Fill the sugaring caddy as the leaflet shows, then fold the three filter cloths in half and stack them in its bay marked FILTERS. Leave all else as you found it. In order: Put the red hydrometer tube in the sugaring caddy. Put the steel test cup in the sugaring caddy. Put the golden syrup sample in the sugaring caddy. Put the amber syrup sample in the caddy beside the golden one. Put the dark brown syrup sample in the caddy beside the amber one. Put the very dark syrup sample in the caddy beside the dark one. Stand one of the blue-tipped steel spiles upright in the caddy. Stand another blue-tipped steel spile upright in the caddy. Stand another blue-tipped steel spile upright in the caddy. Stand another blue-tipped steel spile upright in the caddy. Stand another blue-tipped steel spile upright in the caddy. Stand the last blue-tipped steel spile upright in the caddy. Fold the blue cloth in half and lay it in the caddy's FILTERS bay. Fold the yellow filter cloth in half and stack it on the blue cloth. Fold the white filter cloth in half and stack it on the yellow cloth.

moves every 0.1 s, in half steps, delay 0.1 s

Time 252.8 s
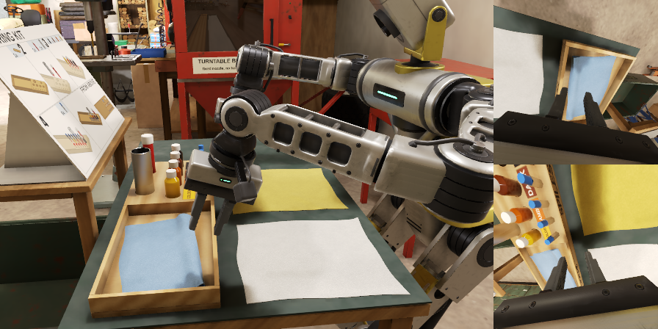C522 R495580453478597488597523512035e508536531 L486586395467593512406468488032e571550363

R545514568502500489500 L577494550503500483500
R541516575502500489500 L568498557502500485500
R537518577502502489500 L560504566501500487500
R535520576502500489500 L553508573501500487500
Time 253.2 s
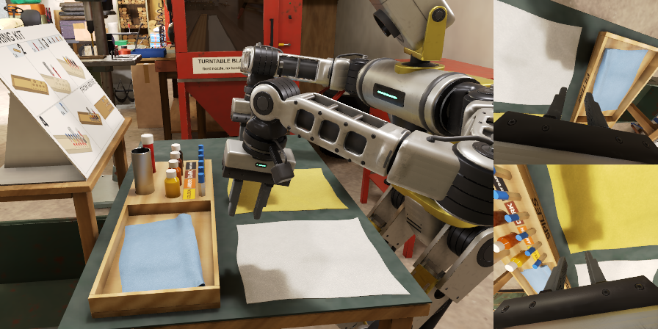C522 R505582468486598489598515513035e509538545 L503585405477596514403479487035e575549360

R535518576502500489500 L546512581503502488500
R535518576502500489500 L541514582502502489500
R533518575503500492500 L540514584502500489500
R533520572503500492500 L539514585502500489500
